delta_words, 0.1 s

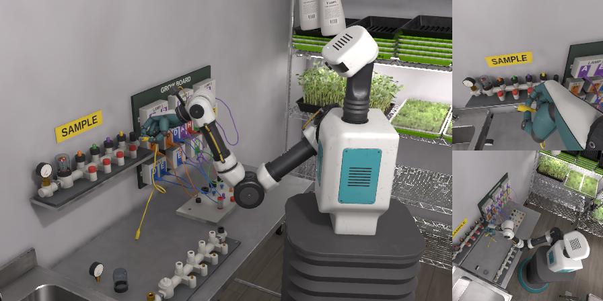R -250 586 1398, -53 73 -43, -65 -2 76, 1, tips 15 34 107, 20 55 108, 6 46 61, -10 44 55, -22 43 50. Base. Camera 975, 0 40 92, 100 0 0

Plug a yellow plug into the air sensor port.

R right 4 up 54 away 4 tipnear 4 cw 6 tipleft 5 close 1t502512494i501488493m500500500r500500500l501499501 B500500500
